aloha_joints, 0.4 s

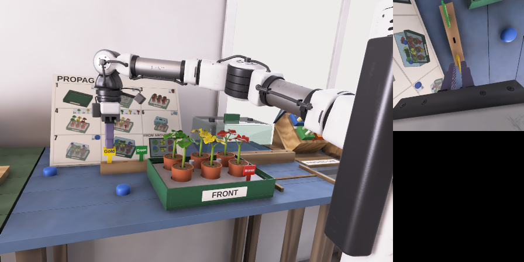R joints -17 101 -95 59 -77 92 -28, 690 474 88, -1 -1 -100, -97 -23 1, 13. Torso joints 567. Base. Camera -63 356 301, 96 -17 -21, -16 -98 8
[-0.293, 1.768, -1.660, 1.032, -1.350, 1.606, -0.481, 0.12, 0.567, 0.000, 0.000, 0.000]

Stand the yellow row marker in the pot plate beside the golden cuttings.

[-0.288, 1.750, -1.670, 1.045, -1.360, 1.586, -0.475, 0.00, 0.567, 0.000, 0.000, 0.000]
